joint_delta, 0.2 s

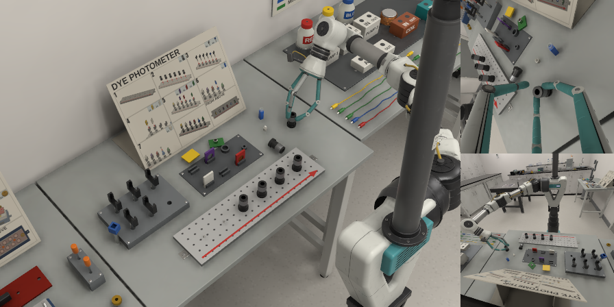R joints 83 51 -83 43 -57 95 -111, 638 -345 47, -12 61 -79, 15 -77 -62, 30, tips 0 -27 200, 16 8 200, -17 8 200. Torso joints 267. Base. Camera -278 704 1406, 51 -43 -75, -65 -76 0

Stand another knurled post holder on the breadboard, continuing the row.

R537524478598425455574499t500501500i500501500m500501500 B500500500
